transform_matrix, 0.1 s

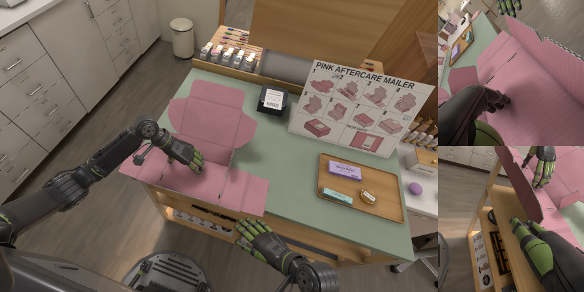R 264 -286 873, -11 5 -99, 65 76 -4, 30, tips 56 104 75, 27 144 96, 4 154 102, -17 145 97, -40 123 85. L 473 38 865, 10 -1 -99, 1 100 -1, 96, tips 15 12 123, 21 -106 124, 3 -106 125, -13 -107 121, -28 -104 102. Base. Camera 146 -167 1580, 54 13 -83, 32 -95 5
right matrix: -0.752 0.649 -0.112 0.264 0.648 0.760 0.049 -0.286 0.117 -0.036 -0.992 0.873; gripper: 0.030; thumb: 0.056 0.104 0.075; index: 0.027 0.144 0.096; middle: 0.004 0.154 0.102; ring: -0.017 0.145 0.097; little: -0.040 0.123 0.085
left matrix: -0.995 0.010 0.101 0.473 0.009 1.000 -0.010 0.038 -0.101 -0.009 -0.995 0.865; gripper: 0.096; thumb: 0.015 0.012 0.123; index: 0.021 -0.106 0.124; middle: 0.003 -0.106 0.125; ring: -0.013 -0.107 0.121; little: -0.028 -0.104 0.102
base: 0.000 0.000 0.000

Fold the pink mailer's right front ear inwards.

right matrix: -0.729 0.673 -0.128 0.261 0.671 0.739 0.063 -0.251 0.137 -0.040 -0.990 0.868; index: 0.027 0.143 0.097; middle: 0.004 0.154 0.101; ring: -0.018 0.145 0.097
left matrix: -0.997 0.023 0.076 0.468 0.027 0.998 0.052 0.043 -0.075 0.054 -0.996 0.850; gripper: 0.088; middle: 0.009 -0.093 0.128; little: -0.029 -0.105 0.102
